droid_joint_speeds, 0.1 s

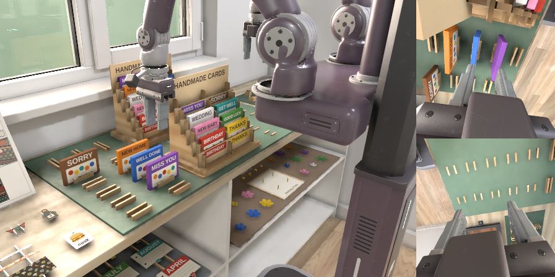R joints 9 16 18 108 0 37 -100, 411 -243 1021, 0 0 -100, 100 1 0, 70. L joints 14 29 14 119 -5 17 -98, 378 272 931, 0 3 -100, -100 0 0, 36. Torso joints 750. Base. Camera -298 857 1289, 59 -69 -42, -76 -65 1

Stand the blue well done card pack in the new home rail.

[0.00, -0.01, 0.00, 0.01, 0.00, -0.01, 0.00, 0.26, 0.06, 0.45, 0.04, -0.41, -0.03, -0.08, -0.03, 0.62, 0.000, 0.000, 0.000, 0.00]
